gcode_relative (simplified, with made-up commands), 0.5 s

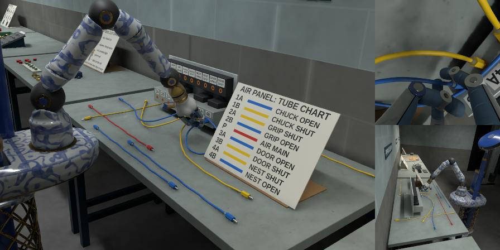R 594 -130 60, 51 0 -86, 86 1 51, 20, tips 0 28 103, 11 6 147, -11 6 147. Base. Camera -276 -1269 609, 55 76 -36, 81 -58 2

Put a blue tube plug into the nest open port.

G91 G1 X0.0 Y0.0 Z0.0 A0.0 B0.0 C0.0 S0.0
M100 (index) -1.0 -0.5 -0.8
M100 (middle) 1.1 -0.5 -0.7
